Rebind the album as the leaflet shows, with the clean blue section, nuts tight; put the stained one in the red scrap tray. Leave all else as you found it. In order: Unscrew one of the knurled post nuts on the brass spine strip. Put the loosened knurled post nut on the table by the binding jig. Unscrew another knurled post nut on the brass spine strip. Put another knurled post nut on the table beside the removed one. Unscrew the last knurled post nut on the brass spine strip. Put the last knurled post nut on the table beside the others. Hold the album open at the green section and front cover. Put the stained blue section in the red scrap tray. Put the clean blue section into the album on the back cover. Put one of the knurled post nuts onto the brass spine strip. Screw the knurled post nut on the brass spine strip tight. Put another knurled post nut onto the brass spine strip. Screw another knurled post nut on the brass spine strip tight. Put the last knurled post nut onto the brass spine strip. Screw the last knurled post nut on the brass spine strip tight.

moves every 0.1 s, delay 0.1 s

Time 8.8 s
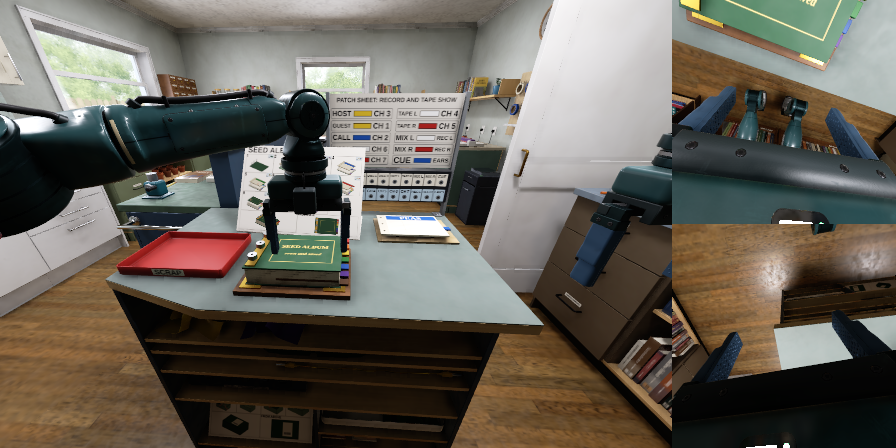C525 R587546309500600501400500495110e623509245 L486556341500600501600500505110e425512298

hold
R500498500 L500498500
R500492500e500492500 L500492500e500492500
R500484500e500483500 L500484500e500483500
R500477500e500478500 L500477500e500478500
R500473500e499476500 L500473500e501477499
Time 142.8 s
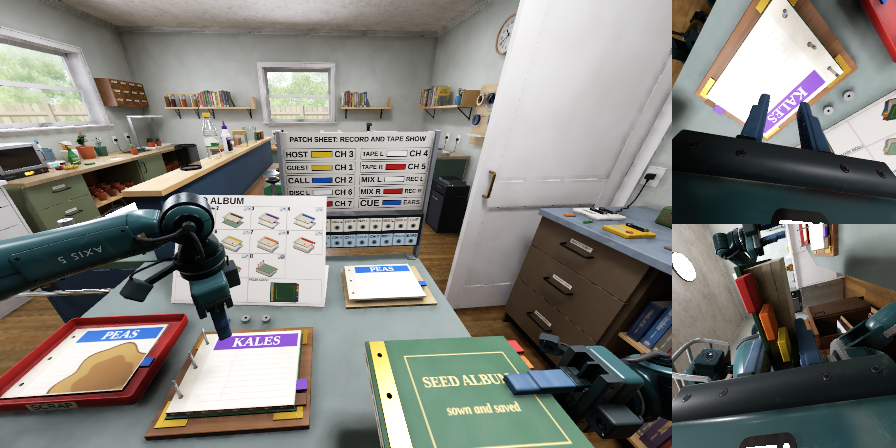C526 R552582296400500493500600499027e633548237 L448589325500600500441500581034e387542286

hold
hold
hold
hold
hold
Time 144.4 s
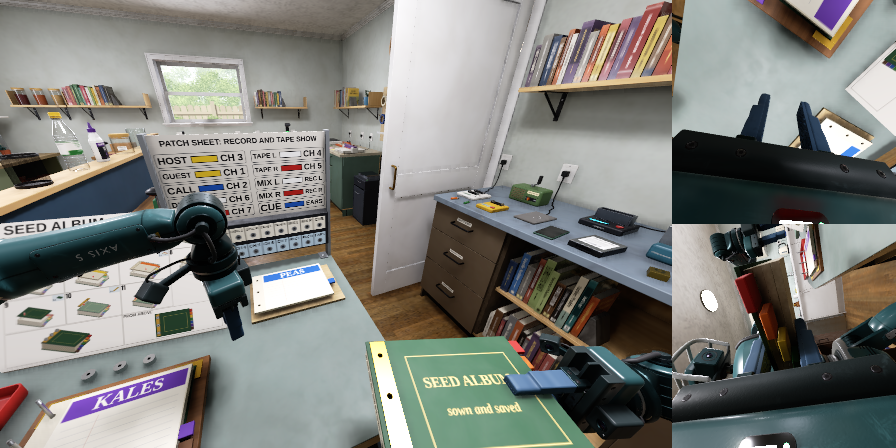C526 R552582296400500493500600500027e635548234 L450589325500600499438500579034e391542290

B506473435
B505477443
B505481453
B504486466
B502492480
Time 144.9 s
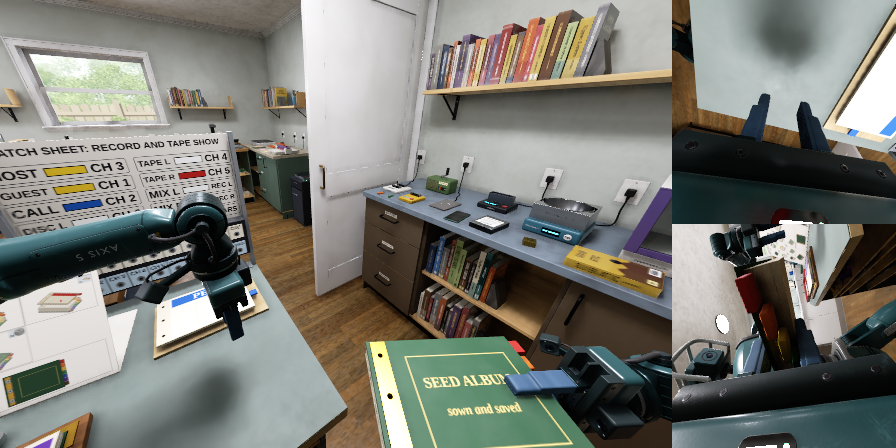C525 R552582296400500493500600500027e633548237 L450589325500600499438500579034e387542286

hold
hold
hold
hold
hold
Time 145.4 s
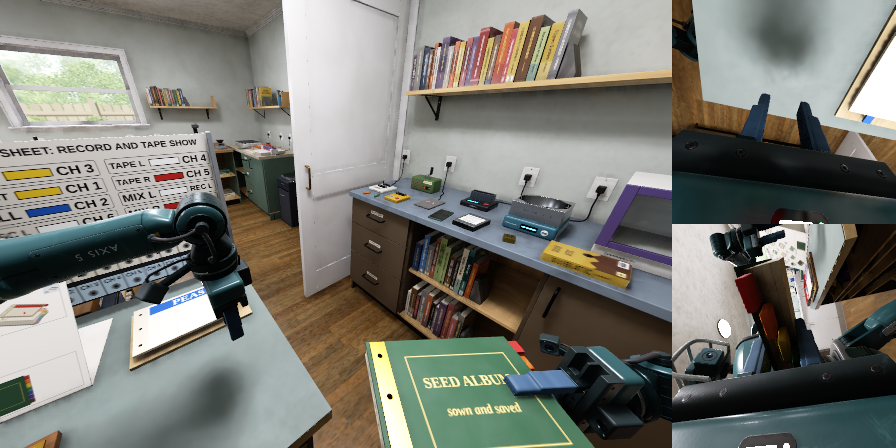C526 R552582296400500493500600499027e634548237 L450589325500600500438500579034e388542286

hold
hold
R500500500500500500500
hold
L497500506
L493500516
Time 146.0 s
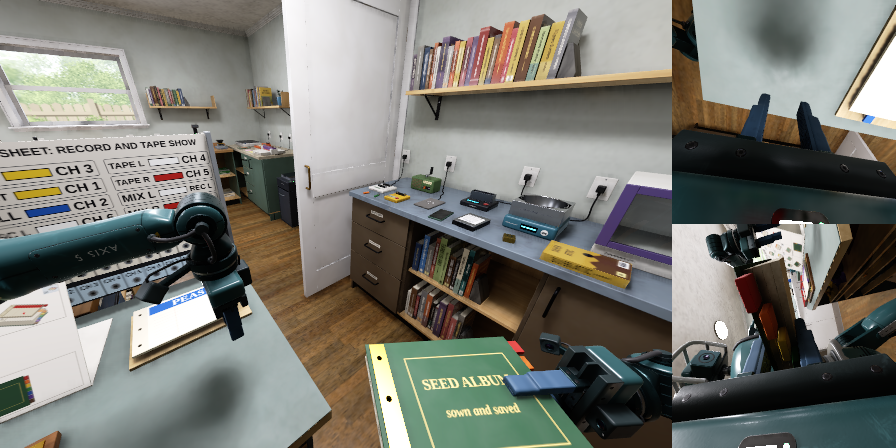C525 R552583296400502494502600500027e633548237 L450589326500600500438500579034e388542286

L488501528
L483501537
L481501542
L481501545
L481501546
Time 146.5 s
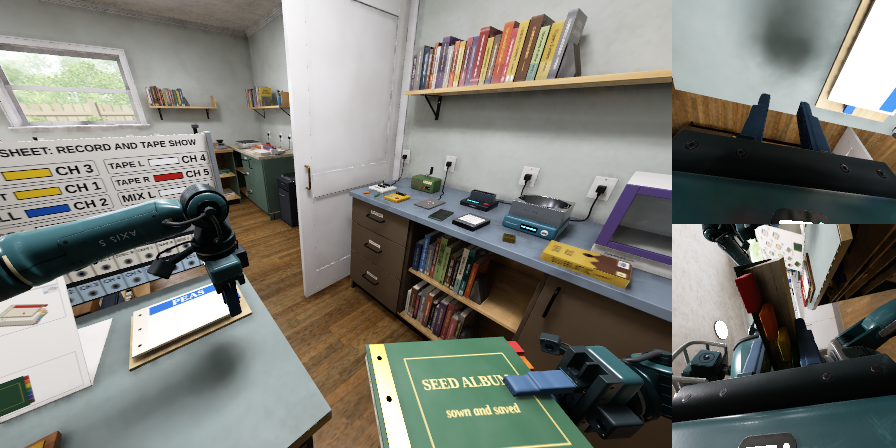C526 R552583296400502493502600500027e633548237 L444589341500600499438501579034e391543289

L480501545
L480504544
L481508543
L485516536502501501500
L489526526
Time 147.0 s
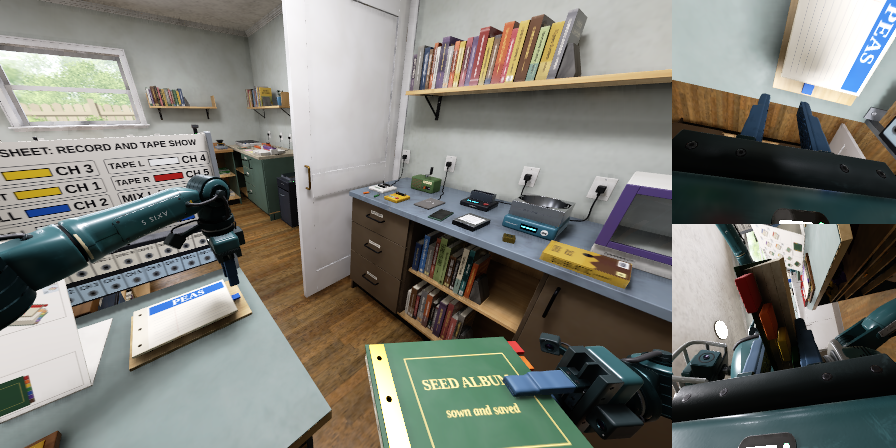C526 R552583296400502493502600500027e633548237 L432592366501600499438501579034e404544299

L493529516501500501500
L496525508
L499516502
L500507500
hold
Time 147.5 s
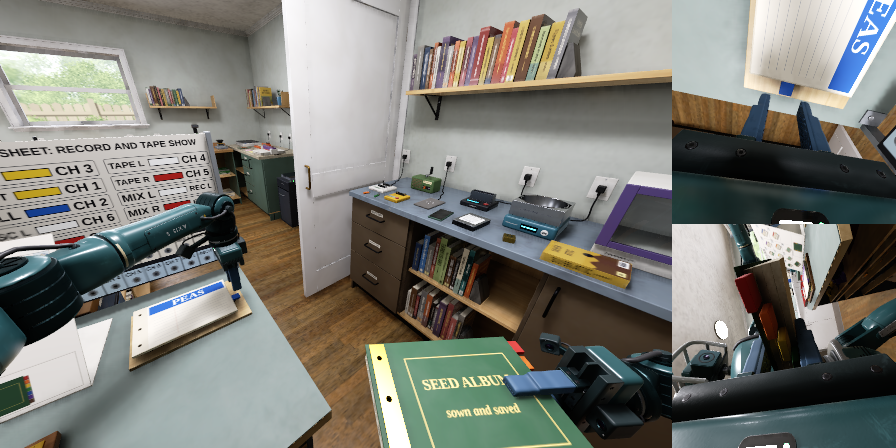C526 R552583296400502493502600500027e633548237 L430603372500600500439500579034e408549301

hold
hold
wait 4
L498507500500501500500
L496515500
L496519500500501500500
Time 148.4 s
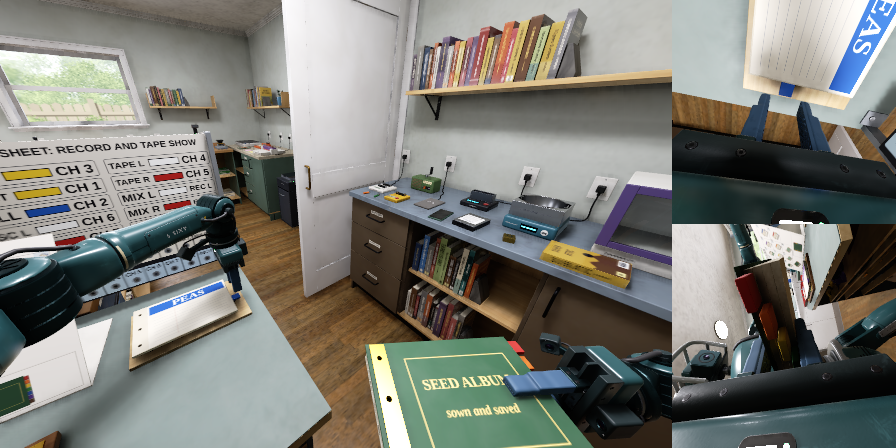C525 R552583296400502493502600500027e633548237 L430604372500600500439500579034e408549301

L498517500
L499514499
L500512500
hold
L500503500
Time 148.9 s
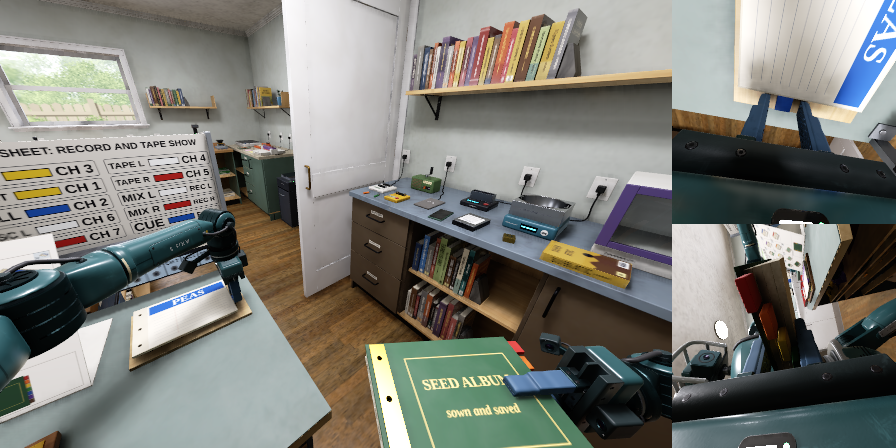C525 R552583296400502493502600500027e633548237 L428613372500600500440500580034e408553300

hold
L500500499500500499474
hold
hold
hold
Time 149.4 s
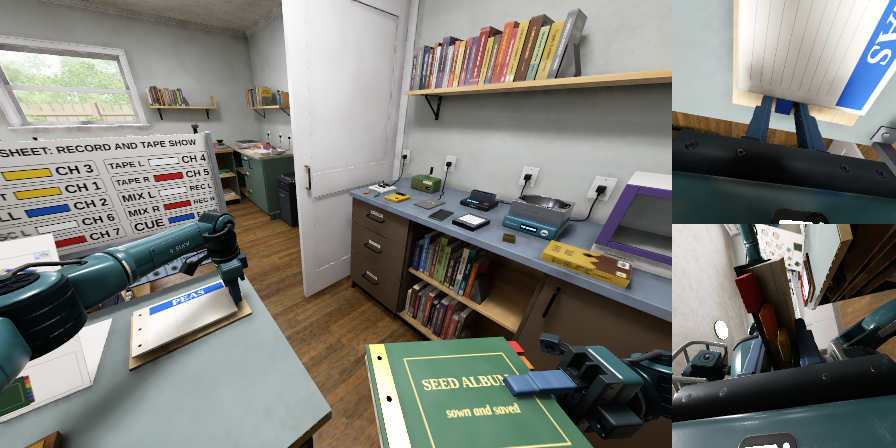C526 R552583296400502493502600500027e633548237 L428613372501600500440500580020e408554300

hold
hold
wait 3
L500487500500504501500
L500473500500508501500
L501458499500509500500
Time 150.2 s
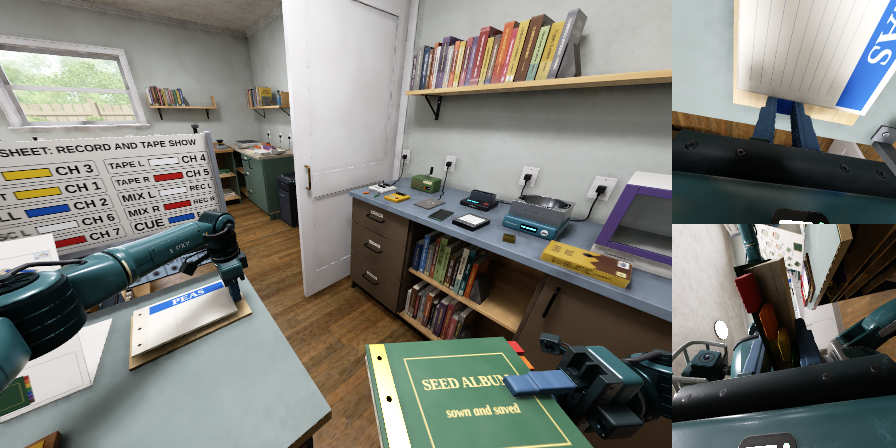C526 R552583296400502493502600500027e634548237 L429610372500600500443500582018e408551300

L504452496500509500500
L513453488500509500500
L523461480500509501500
L531471473500509501500
L537480468499509500500
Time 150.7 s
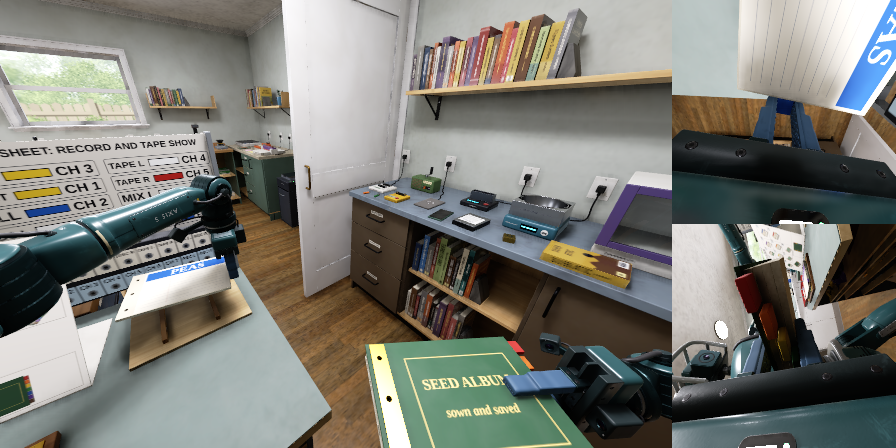C526 R552583296400502493502600500027e633548237 L434590368500600501456500590018e405543299

L539485466499508500500
L540486465499508500500
L540486465500509500500e502491500
L540486465500509500500e506489502
L540486465499509500500
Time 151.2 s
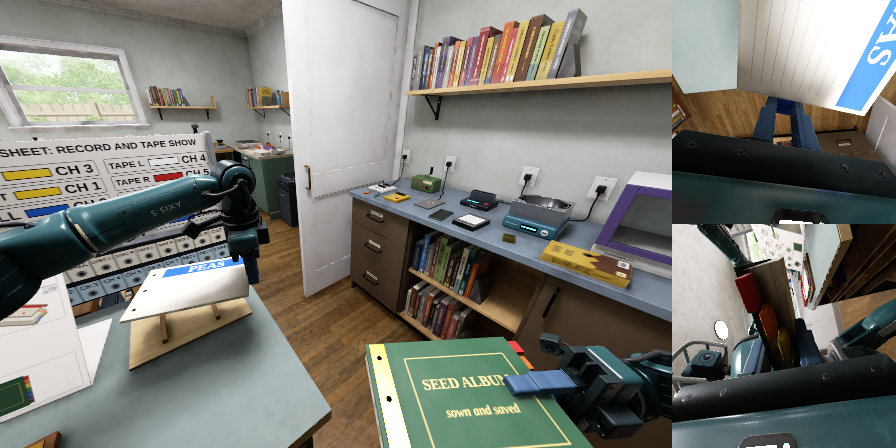C526 R552583296400502493502600500027e633548237 L454581350500600501470499596018e403539297

L540486466499509500500
L539487467499509500500
L537487468500509500500
L529489474500509500500
L520493482499508500500
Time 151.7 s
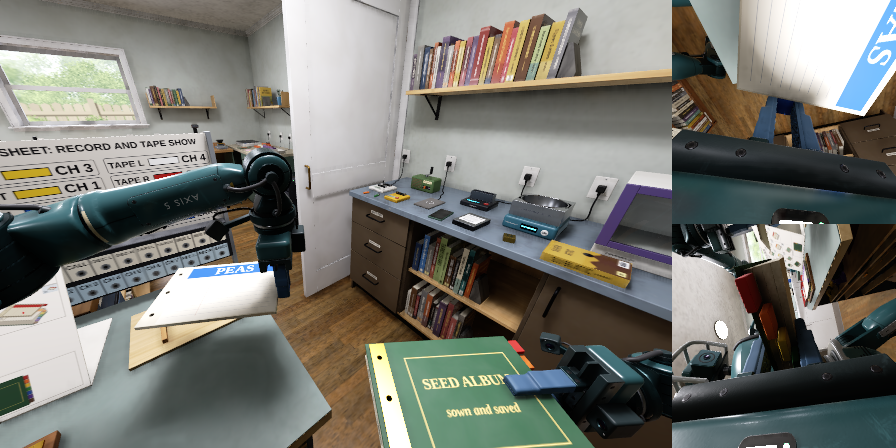C526 R552583296400502493502600500027e633548237 L475574333500600500486500599018e409534300

L510497491499505500500
L503499497500502500500
hold
hold
L499499500500500501500
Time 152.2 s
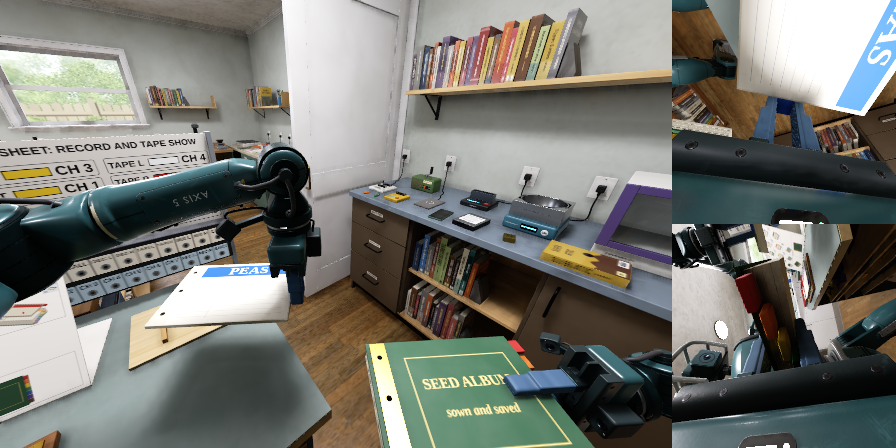C526 R552583296400502493502600500027e633548237 L480572328501600500494500600018e412533301

hold
hold
L500500499 B500501502
B499502504
B499503507
B499504509
